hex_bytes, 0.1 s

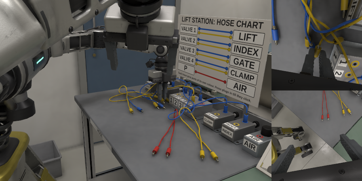R 12 113 472, 4 85 52, 99 5 -16, 100. L 115 379 999, 2 100 -5, 91 0 41, 12. Base. Camera 431, 0 33 94, 100 0 0

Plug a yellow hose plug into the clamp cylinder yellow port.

8008008008008008001747EE8047F7800800800FF9800800800
